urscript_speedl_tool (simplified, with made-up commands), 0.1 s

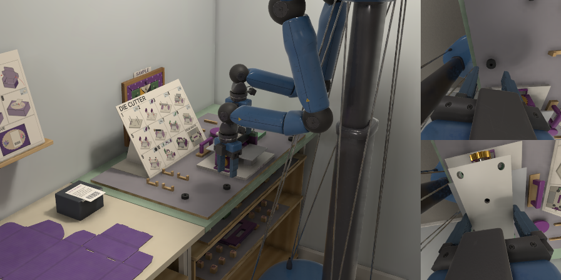R 118 841 2082, 0 100 1, -86 0 51, 87. L 72 914 1848, 0 100 0, -69 0 72, 51. Base. Camera 1001, 0 39 92, 100 -1 0

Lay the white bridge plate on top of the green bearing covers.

right: speedl(in_tool([0.000, 0.000, 0.000, 0.00, 0.00, 0.00]), a=5)
right: rq_move(44)
left: speedl(in_tool([0.000, 0.000, 0.000, 0.00, 0.00, 0.00]), a=5)
left: rq_move(116)
set_base([0.000, 0.000, 0.00])
